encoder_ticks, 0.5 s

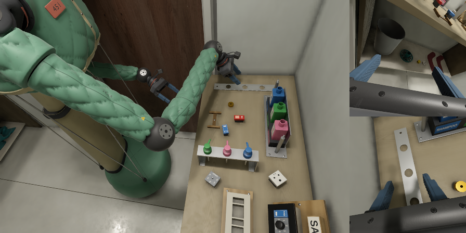R joints 43 12 -77 88 9 -82 80, 757 129 876, 58 -7 -81, -11 -99 0, 62. L joints -39 -4 1 112 63 -30 123, 397 130 756, 79 -43 -44, -31 -89 33, 110. Torso joints 920. Base. Camera 640 -683 1693, -19 57 -80, 98 8 -17
2536,2184,1176,3049,2145,1117,2960,62,1607,2001,2055,3327,2768,1702,3453,110,920,0,0,2048

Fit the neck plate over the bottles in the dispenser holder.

2532,2169,1169,2971,2138,1183,2960,62,1607,2001,2055,3328,2767,1702,3453,110,919,0,0,2048
